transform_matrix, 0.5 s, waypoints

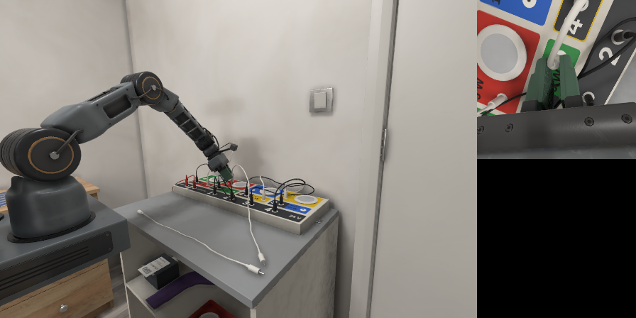R 656 13 889, 28 -46 -84, -86 -50 -1, 11. Base. Camera -15 -639 1140, 74 65 -18, 66 -75 -3
matrix: 0.421 -0.863 0.278 0.656 -0.730 -0.505 -0.460 0.013 0.538 -0.009 -0.843 0.889; gripper: 0.011
base: 0.000 0.000 0.000

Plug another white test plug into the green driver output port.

matrix: 0.416 -0.864 0.283 0.656 -0.730 -0.503 -0.462 0.014 0.542 -0.014 -0.841 0.858; gripper: 0.000
